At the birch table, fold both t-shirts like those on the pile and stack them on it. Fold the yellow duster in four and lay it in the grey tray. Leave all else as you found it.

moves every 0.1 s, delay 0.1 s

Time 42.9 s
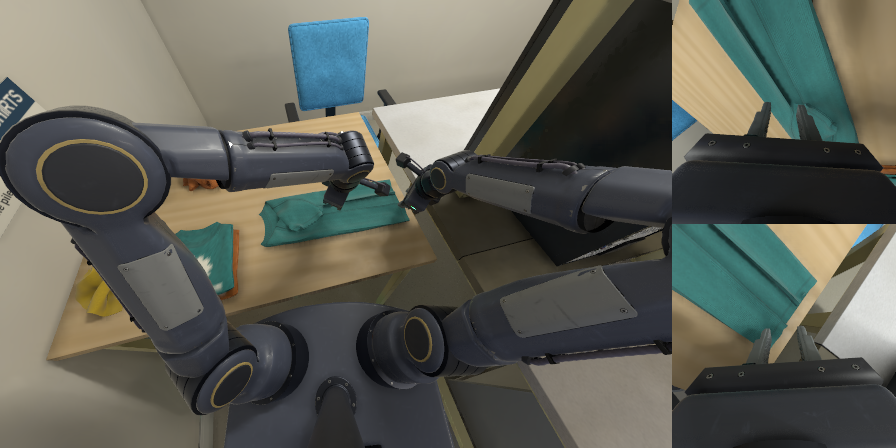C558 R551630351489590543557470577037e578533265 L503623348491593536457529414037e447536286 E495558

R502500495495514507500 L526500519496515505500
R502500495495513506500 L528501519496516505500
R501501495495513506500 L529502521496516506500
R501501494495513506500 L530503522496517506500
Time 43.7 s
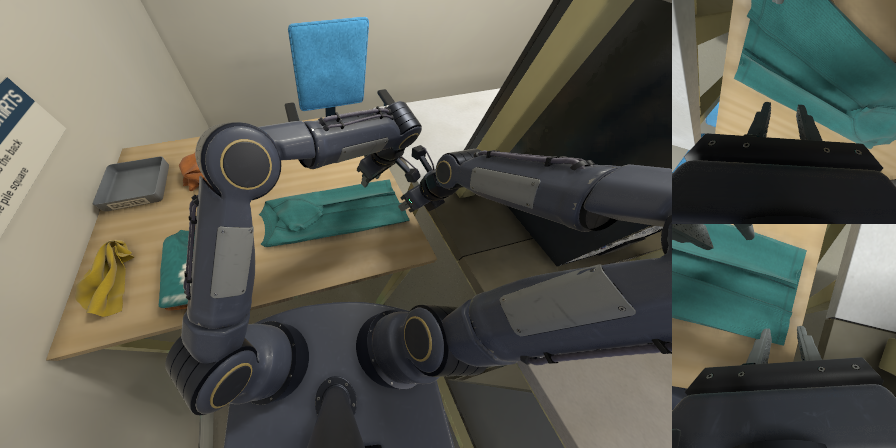C558 R553632347487593534585493552037e578533265 L528625366490596527420509441037e468553306 E495558

R500505495496513506500 L529510520496516505500
R500506496496512506500 L526512517497516505500
R500509497496511505500 L523517514497516505500
R499512497497510504500 L520522511497515505500
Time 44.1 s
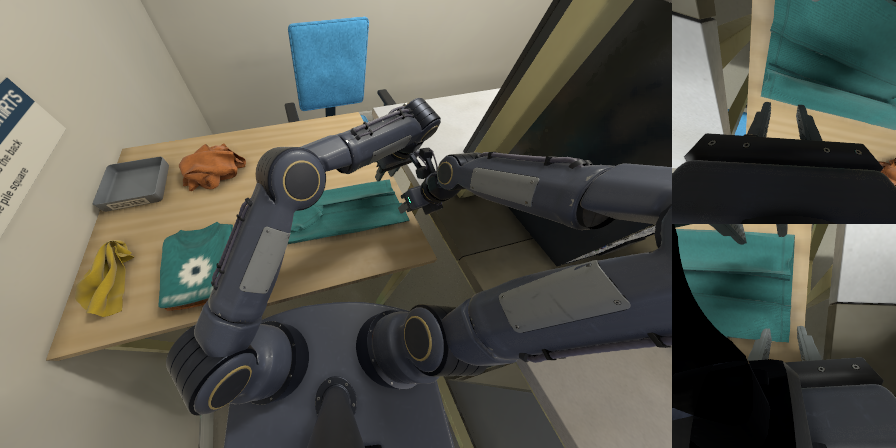C558 R553635346485594531594504533037e578533267 L540632375488596523407498463037e486571313 E495558

R499512498498507503500 L514522507499511504500
R499509498499504501500 L508519504500507503500
R500504498500502500500 L503510501500503501500
R499501499
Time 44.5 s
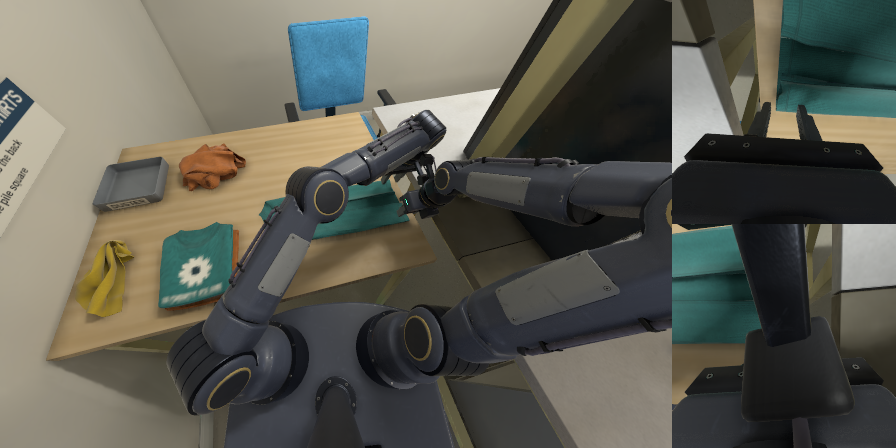C558 R553639345485594530596507526037e578533269 L545639377486596523404492474037e492579313 E495558

R499500499500500500500
hold
R500499499
hold
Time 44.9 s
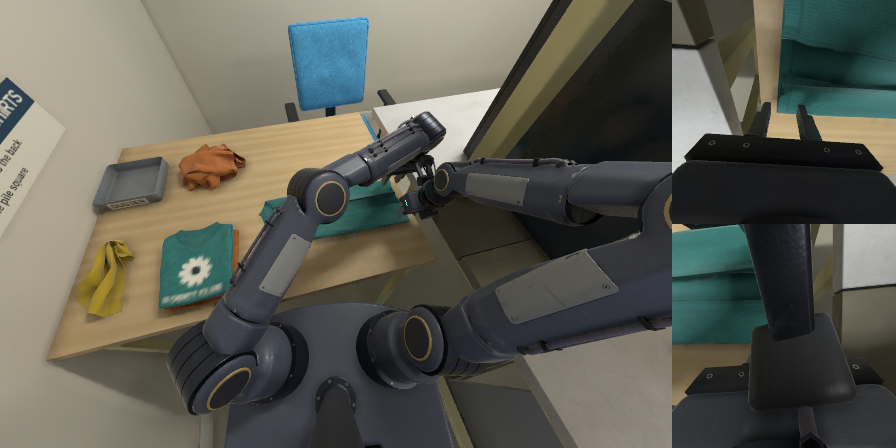C558 R553639345485594530596507526037e578533270 L545639377487596523404493474037e492580314 E495558

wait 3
R498501499 L499501499
R498504500 L498503499
R498507500 L497506500
R498508500 L497508501
